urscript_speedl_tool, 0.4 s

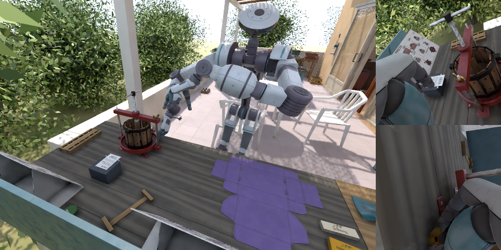R -205 723 1082, -64 77 -6, 8 0 -100, 12, tips 21 36 153, 23 82 155, 9 54 93. L -45 388 883, -8 100 -1, 98 8 16, 85, tips 22 14 152, 21 -129 153, 9 -55 93. Base. Camera 743, 2 49 87, 100 -4 0

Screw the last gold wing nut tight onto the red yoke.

speedl(in_tool([0.000, 0.000, 0.000, 0.00, 0.00, 0.00]), a=5) # right
rq_move(244) # right
set_thumb([0.001, 0.011, 0.000]) # right
set_index([0.002, -0.014, 0.001]) # right
set_middle([0.000, 0.000, 0.000]) # right
speedl(in_tool([0.000, 0.000, 0.000, 0.00, 0.00, 0.00]), a=5) # left
rq_move(72) # left
set_thumb([0.000, 0.000, 0.000]) # left
set_index([0.000, 0.000, 0.000]) # left
set_middle([0.000, 0.000, 0.000]) # left
set_base([0.000, 0.000, 0.000])
